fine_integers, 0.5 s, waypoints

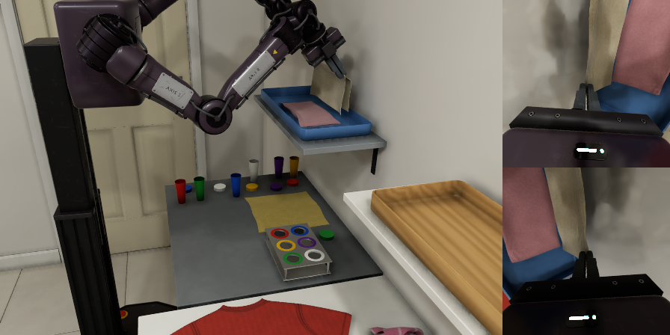R 697 -102 534, 62 3 -79, 79 3 62, 2. L 689 104 534, 62 3 -79, -79 -3 -62, 3. Base. Camera 224 -1253 797, 16 89 -42, 98 -18 -1
69748,-10218,53385,18051,18818,6507,241,68865,10427,53415,-18724,17905,-6156,279,0,0,0

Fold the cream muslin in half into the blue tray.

70109,-10238,52868,17967,18743,6564,228,69187,10430,52851,-18648,17869,-6223,556,7,6,2
